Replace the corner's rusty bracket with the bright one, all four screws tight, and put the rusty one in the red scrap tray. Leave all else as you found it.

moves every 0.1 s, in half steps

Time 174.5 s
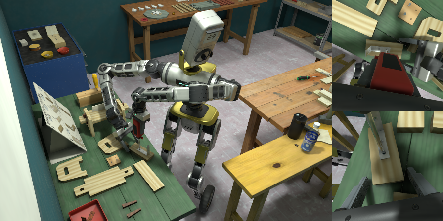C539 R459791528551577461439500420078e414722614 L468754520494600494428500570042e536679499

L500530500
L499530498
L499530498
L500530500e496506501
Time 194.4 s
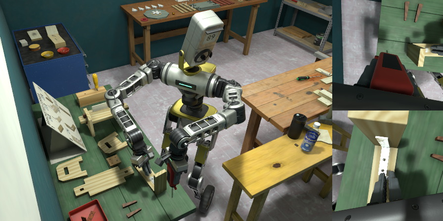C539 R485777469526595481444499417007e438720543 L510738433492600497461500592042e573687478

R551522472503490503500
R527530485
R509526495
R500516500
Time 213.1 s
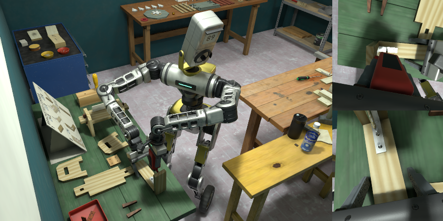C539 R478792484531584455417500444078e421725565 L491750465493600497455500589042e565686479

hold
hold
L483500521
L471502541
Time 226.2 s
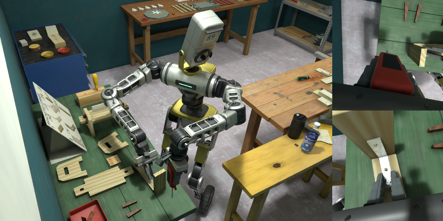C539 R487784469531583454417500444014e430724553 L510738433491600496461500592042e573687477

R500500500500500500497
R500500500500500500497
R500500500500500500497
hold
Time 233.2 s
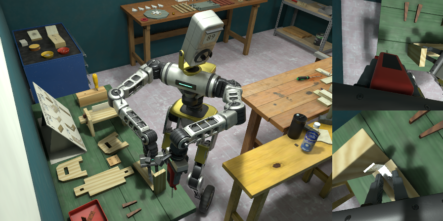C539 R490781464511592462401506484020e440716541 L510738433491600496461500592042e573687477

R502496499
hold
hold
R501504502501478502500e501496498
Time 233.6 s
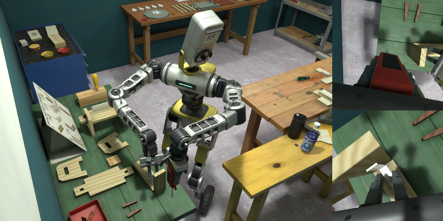C539 R490780464514592463403506477020e440716541 L510738433491600496461500592042e573687477

R501506504503456505500
R501508504504448507500
R503510503504446507500
R503508503502446508500
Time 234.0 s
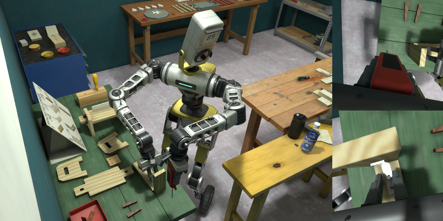C539 R491782465522593472419502442020e441717540 L510738433492600496461500592042e574687477

R503506503502446506500
R501508504504446507500
R501508504504448507500
R501504504501468504500
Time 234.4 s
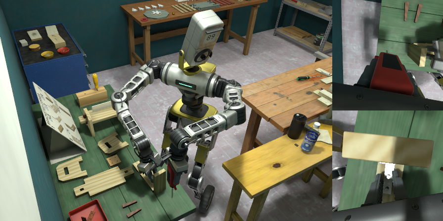C539 R491784465526595483443501418020e444719538 L510738433492600496461500592042e574687477

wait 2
R500500500500500500500
hold
R500500500
R500502500
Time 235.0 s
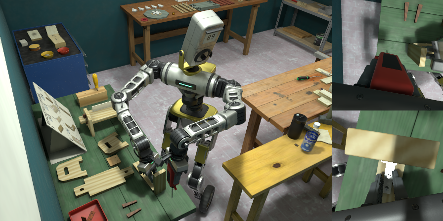C539 R491784466527595484447501415020e444719538 L510738433491600496461500592042e574687477

R499510498
R499520498499498502500
R500516500
hold
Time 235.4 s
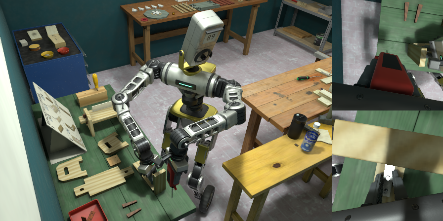C539 R491787465526595484448500415020e445721538 L510738433492600496461500592042e574687477

hold
hold
R498500501501502498497
R498500501501502498497
hold
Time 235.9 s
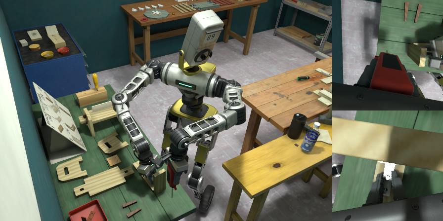C539 R491787465527595484447501415017e445721538 L510738433491600496461500592042e574687477

R500498500500500500497
hold
R500500500500500500497
hold
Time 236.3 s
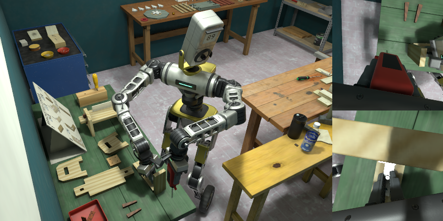C539 R491787465527595484447501415011e445721538 L510738433491600496461500592042e574687477

R501500502500500500497
hold
R500500500500500500497
hold
hold
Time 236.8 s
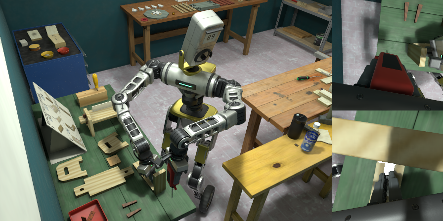C539 R491787465527595484447501415007e445721538 L510738433491600496461500592042e574687477

hold
hold
R501500502496500499500e491494505
R501500502493500496500
R499500502490500494500
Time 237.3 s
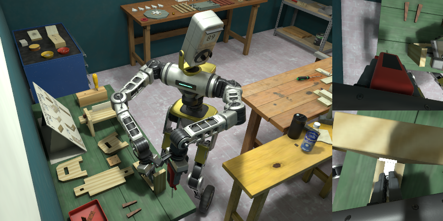C539 R491787466528594481447499415007e443721539 L510738433491600496461500592042e573688477

R499500502490500494500
R499500502495500495500
hold
hold
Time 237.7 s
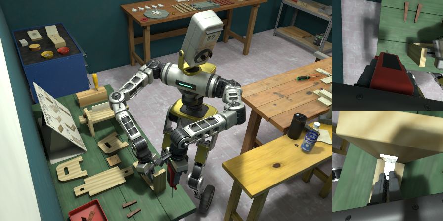C539 R490787466531592477447497416007e441722541 L510738433491600496461500592042e573688477

R500502500500514500500
R500502500500530500500
R500502500500536500500
R500500500501536502500
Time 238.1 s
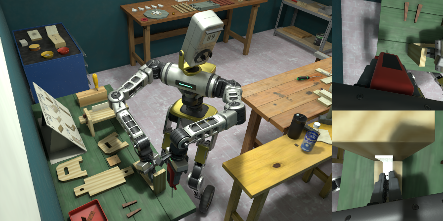C539 R490787466526592471431497428007e440721542 L510738433491600496461500592042e573688477

R500500500500536500500
R500500500500536500500e499486498
R499500498502536499500
R499500498502536499500
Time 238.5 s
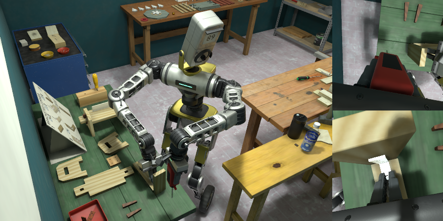C539 R490787465517593466414497449007e440718541 L510738433492600496461500592042e573688477

R499500498500536500500
R500500500500538500500
R500500500499538498500
R500500500499536498500
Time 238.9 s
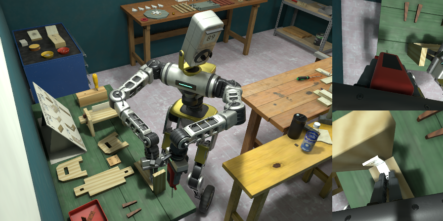C539 R490787465507592462403497474007e441718540 L510738433491600496461500592042e573688477

R498500501500536500500
R498500501500534500500e512492491
R500500500500522500500
hold
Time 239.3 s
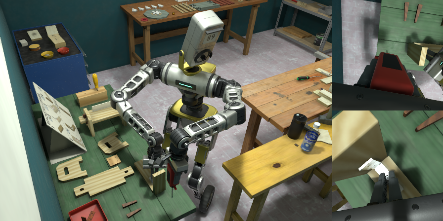C539 R490787465499592462400496493007e444717538 L510738433491600496461500592042e573687477

hold
hold
R501500502500500500513
hold
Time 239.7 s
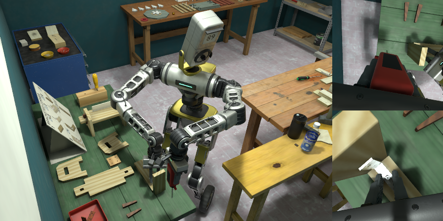C539 R490787465499592462400496493020e444717538 L510738433492600496461500592042e573688477

hold
hold
R500488500
R500466500
R500460500
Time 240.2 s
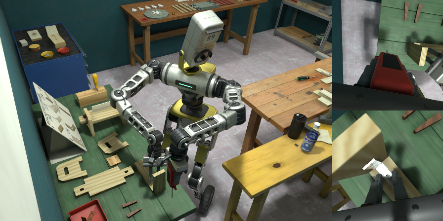C539 R490782465499592462400496493020e443715538 L510738433491600496461500592042e573688477

R500478500
R500494500
hold
hold
R487504520495484497540 L500454500e492476508
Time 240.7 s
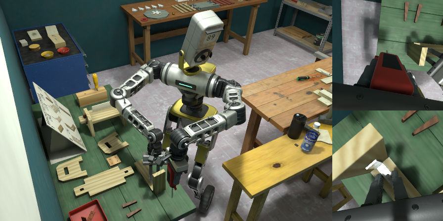C539 R490781466500592462400496492020e443714538 L511738433492600497461500592042e573688477

R474508542490470492540 L499412502e484460517
R467510554487464491540 L487400522e480456520
R471508553488464493518 L473424545e482464519
R472512551488464493500 L459458565e490470515
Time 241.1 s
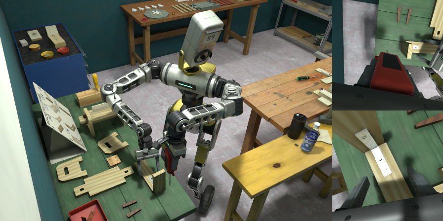C539 R483783476516588455406500467078e429716551 L507720439491600496461500592042e570679481

R470518551488464493500 L449484582e492478510
R474538544490470494500 L443496590e488482509
R482552532493478496500 L443500590502498499500e481484513
R490540517495488497500 L448512584e476490512
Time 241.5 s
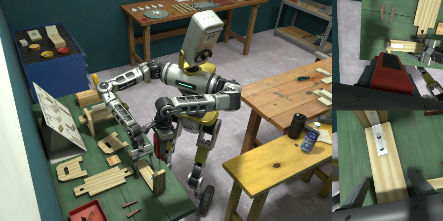C539 R479791485528584454414500449078e421719563 L495720457492600496460500592042e567675483

L454526574e479498508
R500500500 L471550547e489512497
L489574520e501526487
L501588502e506534482
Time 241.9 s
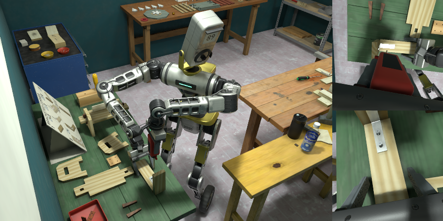C539 R478792485529584453414500448078e421720564 L490730466492600496460500592042e565677483

L499586498e504534484
L499584498e500536485
L500580500e499534488
L502550499
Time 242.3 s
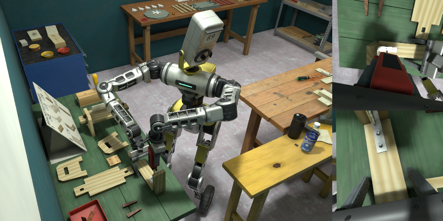C539 R478792485528584453414500448078e421720564 L490748466492600497460500592042e565685480

hold
L501496502
hold
L500498500
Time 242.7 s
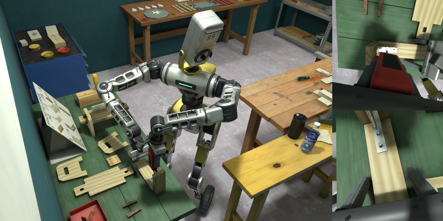C539 R478792485528584453414500448078e421720564 L490751466492600497460500592042e565686480

L500502500
L499504502
L499506502
L499504502
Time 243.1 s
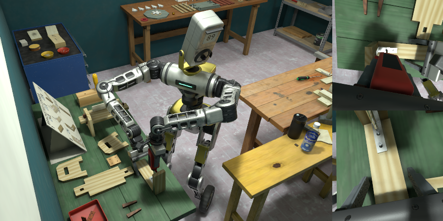C539 R478792485529584453414500448078e421720564 L490752466492600497460500592042e564686480

L500506500
L500506500
hold
R500500500
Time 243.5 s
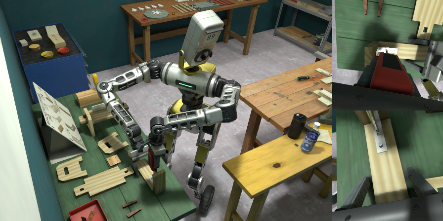C539 R478791485528584453414500448078e421720564 L490752466492600496460500592042e564687479

hold
hold
hold
hold
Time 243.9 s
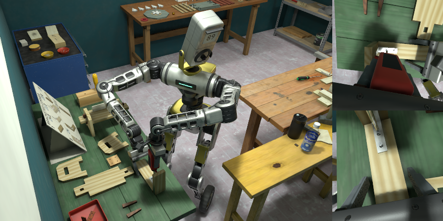C539 R478791485528584453414500448078e421720564 L490753466492600496460500592042e564687479

hold
L500504500
L500506500
L500510500
L500514500
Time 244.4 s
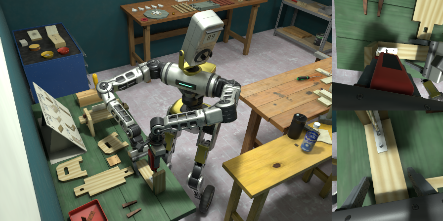C539 R478791485528584453414500448078e421720564 L490753466492600496460500592042e564687479

L500518500
L500520500
L500522500
L500524500
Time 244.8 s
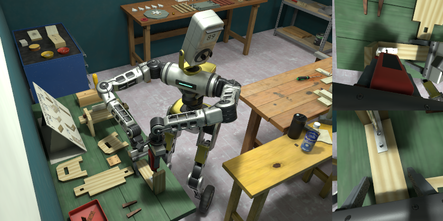C539 R478791485528584453414500448078e421720564 L490753466492600496460500591042e564687479

hold
L500524500
L500526500
hold
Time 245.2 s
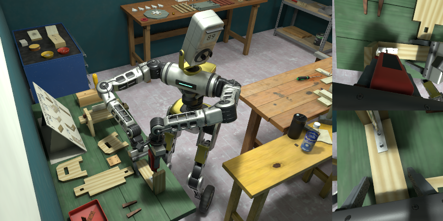C539 R479791485528584453414500448078e421720564 L490753466492600496459500591042e564687479

L500526500
L500526500
L500526500
L500526500
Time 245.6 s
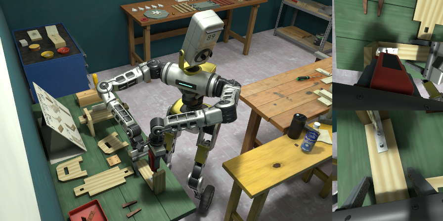C539 R479791485528584453414500448078e421720564 L490754466492600496459500591042e564688479

L500528500
hold
L500528500
L500528500
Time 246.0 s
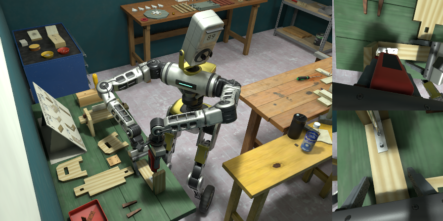C539 R479791485528584453414500448078e421720564 L490754466492600496459500591042e564688479

hold
hold
hold
hold
